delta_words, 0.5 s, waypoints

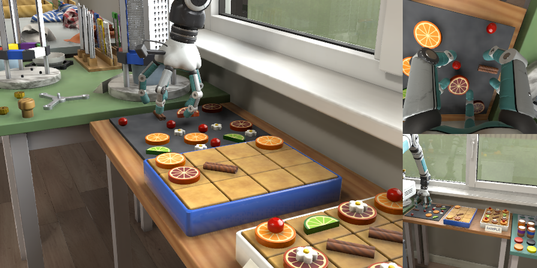R -76 341 1117, -22 97 0, 32 7 94, 92, tips 0 -53 147, 51 -17 147, 32 43 146, -32 44 147, -52 -16 147. Base. Camera 400, 0 35 94, 100 1 0

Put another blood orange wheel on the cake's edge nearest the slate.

R right 7 up 10 near 18 cw 1 close 1t500499500i500500500m500500500r501498499l501500500 B500500500
